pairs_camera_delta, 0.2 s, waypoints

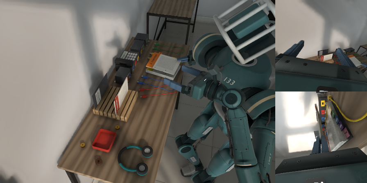R 294 -223 1666, -99 17 -2, 9 59 81, 5. L 139 -59 836, -77 -39 50, 64 -43 64, 110. Base. Camera 1112, -2 -70 -71

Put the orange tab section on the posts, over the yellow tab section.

R: position x=+0 y=+5 z=+5 rotation rx=+0.0 ry=-0.2 rz=+0.2 grip=-5 | L: position x=+0 y=+0 z=+0 | base forward=+0 left=+0 turn_left=+0.0
